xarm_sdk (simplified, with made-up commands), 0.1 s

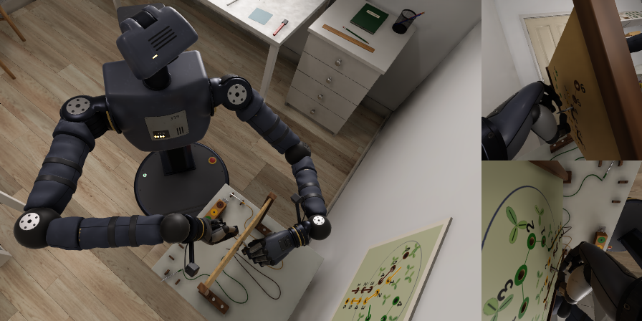R 483 133 931, 2 98 -21, 0 -21 -98, 0, tips 18 36 106, 19 51 108, 6 44 69, -10 41 61, -21 40 56. L 537 140 928, -13 -77 -63, -33 63 -70, 8, tips 18 -31 106, 18 -64 108, 7 -44 73, -10 -40 64, -21 -39 58. Base. Camera 645 14 1791, -40 20 -89, 28 96 9
right.set_servo_cartesian([482.8, 133.4, 930.8, -102.2, -0.4, -1.4])
right.set_gripper_position(0)
right.move_thumb(17.7, 36.5, 106.3)
right.move_index(19.1, 50.9, 108.2)
right.move_middle(6.1, 44.1, 68.7)
right.move_ring(-9.6, 40.9, 60.8)
right.move_little(-21.3, 39.6, 55.6)
left.set_servo_cartesian([536.6, 140.2, 928.1, -131.8, -19.5, -172.9])
left.set_gripper_position(67)
left.move_thumb(17.9, -31.1, 106.3)
left.move_index(17.7, -63.6, 108.1)
left.move_middle(6.7, -43.7, 73.2)
left.move_ring(-10.1, -40.3, 64.1)
left.move_little(-21.1, -39.3, 57.8)
base.move(0.0, 0.0, 0.0)

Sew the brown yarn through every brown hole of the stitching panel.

right.set_servo_cartesian([482.1, 132.6, 930.8, -102.2, -0.4, -1.4])
right.set_gripper_position(1)
right.move_thumb(17.8, 39.3, 105.0)
right.move_index(19.4, 48.0, 106.4)
right.move_middle(6.0, 44.1, 68.6)
right.move_ring(-9.6, 41.0, 60.6)
right.move_little(-21.3, 39.6, 56.0)
left.set_servo_cartesian([536.5, 140.3, 928.2, -131.8, -19.5, -172.9])
left.set_gripper_position(68)
left.move_thumb(17.7, -30.4, 106.7)
left.move_index(18.4, -63.7, 108.2)
left.move_middle(6.2, -43.7, 73.8)
left.move_ring(-10.1, -40.2, 65.7)
left.move_little(-21.1, -39.2, 59.4)
